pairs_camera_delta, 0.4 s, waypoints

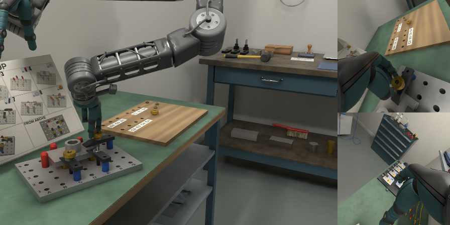R -298 -123 665, -1 95 32, -22 31 -92, 96, tips 15 -12 123, 21 106 124, 4 106 125, -13 107 122. L -221 59 1031, -1 95 32, 10 32 -94, 14, tips 6 -32 123, 23 -65 126, 6 -58 124, -10 -43 55. Base. Camera 471, 1 -95 -32

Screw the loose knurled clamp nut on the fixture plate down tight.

R: position x=+1 y=+0 z=+0 rotation rx=+0.0 ry=+0.0 rz=-0.1 | L: position x=+0 y=+0 z=+0 rotation rx=+0.0 ry=+0.0 rz=-0.1 grip=-14 thumb thumb_x=+16 thumb_y=-28 thumb_z=-11 index index_x=-3 index_y=+24 index_z=-9 middle middle_x=+0 middle_y=+6 middle_z=-2 ring ring_x=+0 ring_y=+0 ring_z=+0 | base forward=+0 left=+0 turn_left=+0.0
